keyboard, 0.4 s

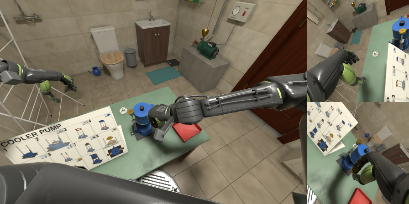R 14 437 232, 0 100 0, -71 0 70, 18, tips 15 29 124, 24 64 126, 6 59 124, -10 42 56, -22 42 51. L -376 324 316, 0 100 -1, -43 0 -90, 60, tips 15 -9 125, 21 -85 126, 4 -84 125, -12 -85 122, -27 -87 109. Base. Head 11 50. Camera 663, 0 77 64, 100 0 0

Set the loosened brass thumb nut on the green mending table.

R> a14 f82 s43 e3 x15 thumb -1 -6 3 index 0 2 1 middle 0 1 1 ring 0 1 0
